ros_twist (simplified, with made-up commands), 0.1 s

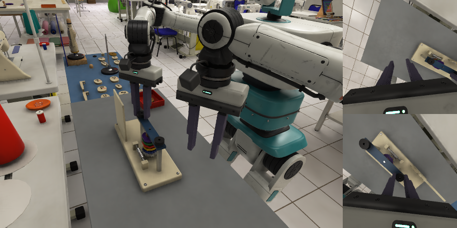R 483 -77 146, 1 1 -100, 59 -81 0, 28. L 434 206 206, 0 1 -100, 57 -82 0, 44. Base. Camera 673 502 532, -39 -75 -54, -90 44 4

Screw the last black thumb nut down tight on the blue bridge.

right_twist: {linear: {x: 0.000, y: 0.000, z: 0.000}, angular: {x: -0.01, y: 0.00, z: -1.99}}
right_gripper: {position: 0.000}
left_twist: {linear: {x: 0.000, y: 0.000, z: 0.000}, angular: {x: 0.00, y: 0.00, z: 0.00}}
left_gripper: {position: 0.044}
cmd_vel: {linear: {x: 0.000, y: 0.000}, angular: {z: 0.00}}
